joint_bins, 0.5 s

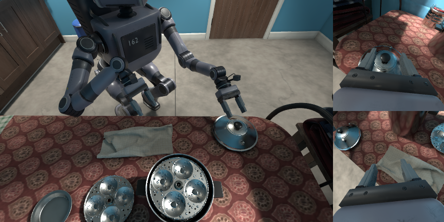R joints 52 47 -38 131 -136 101 54, 467 -232 679, 67 2 -74, 2 -100 -1, 66. L joints 51 -6 -15 59 15 -45 173, 734 71 621, 84 -34 -42, -37 -93 0, 66. Torso joints 21. Camera 873 -477 1211, -48 42 -77, 69 73 -3

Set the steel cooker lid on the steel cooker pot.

128 128 128 128 128 128 128 179 155 110 157 43 134 179 88 170 128
